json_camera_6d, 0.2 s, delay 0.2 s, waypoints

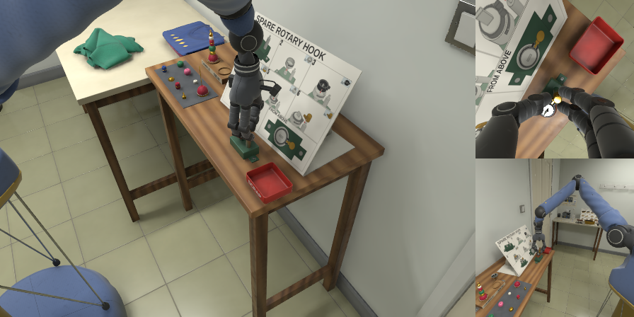R 29 -79 1006, 4 73 69, -48 62 -62, 11, tips 0 -17 176, 15 16 178, -15 15 178. Base. Camera 738, -4 -71 -70
{"arm": {"position": [0.029, -0.079, 1.006], "rotation": [0.875, 0.307, -0.375, -0.483, 0.615, -0.623], "gripper": 0.011, "thumb": [0.000, -0.017, 0.176], "index": [0.015, 0.016, 0.178], "middle": [-0.015, 0.015, 0.178]}, "base": [0.000, 0.000, 0.000]}

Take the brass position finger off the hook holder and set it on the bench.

{"arm": {"position": [0.029, -0.080, 1.006], "rotation": [0.875, 0.305, -0.377, -0.483, 0.619, -0.619], "gripper": 0.000, "thumb": [0.000, -0.010, 0.176], "index": [0.015, 0.015, 0.178], "middle": [-0.015, 0.008, 0.178]}, "base": [0.000, 0.000, 0.001]}
